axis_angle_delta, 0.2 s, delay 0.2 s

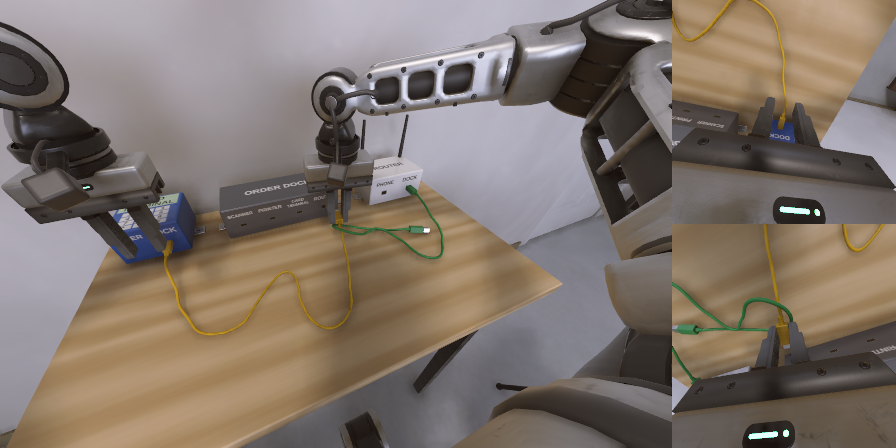R 442 -165 64, 0 -1 -100, 16 99 -1, 15. L 430 140 108, 0 0 -100, -1 100 0, 26. Base. Head -22 40. Camera 119 -31 336, 71 -28 -64, -37 -93 0

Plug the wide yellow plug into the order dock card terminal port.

right position: 3.3 6.1 -2.1; rotation: 0.04 -0.01 1.00 9.6; gripper: 0.0
left position: 0.0 0.0 0.0
